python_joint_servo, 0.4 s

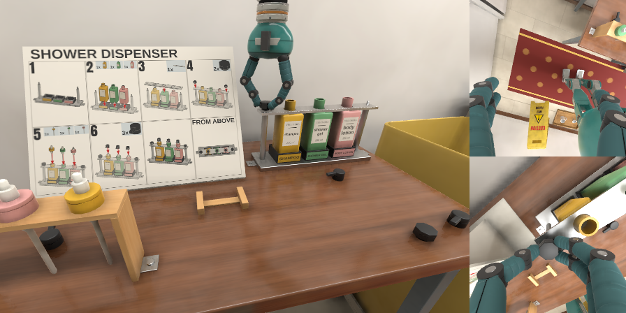R joints 89 58 -77 63 -84 85 -18, 588 -321 158, 1 1 -100, -74 -67 -1, 18, tips 0 -19 145, 12 17 146, -12 17 146. L joints 65 93 -21 111 -69 115 -47, 343 380 352, 0 0 -100, 0 -100 0, 126, tips 0 75 145, 12 -74 147, -12 -74 147. Torso joints 480. Base. Head -27 27. Camera 190 -42 265, 79 -40 -45, -45 -89 0
right.servo_j([1.555, 1.006, -1.341, 1.096, -1.464, 1.489, -0.316])
right.gripper.move(0.018)
right.move_thumb(0.000, -0.019, 0.145)
right.move_index(0.012, 0.017, 0.146)
right.move_middle(-0.012, 0.017, 0.146)
left.servo_j([1.130, 1.623, -0.370, 1.939, -1.198, 2.015, -0.822])
left.gripper.move(0.126)
left.move_thumb(0.000, 0.075, 0.145)
left.move_index(0.012, -0.074, 0.147)
left.move_middle(-0.012, -0.074, 0.147)
torso.move(0.480)
base.move(0.000, 0.000, 0.000)
head.move(-0.471, 0.472)

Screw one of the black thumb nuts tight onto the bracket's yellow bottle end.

right.servo_j([1.564, 1.006, -1.357, 1.092, -1.457, 1.489, 0.587])
right.gripper.move(0.004)
right.move_thumb(0.000, -0.002, 0.138)
right.move_index(0.012, 0.003, 0.141)
right.move_middle(-0.012, 0.003, 0.141)
left.servo_j([1.128, 1.625, -0.370, 1.939, -1.198, 2.014, -0.823])
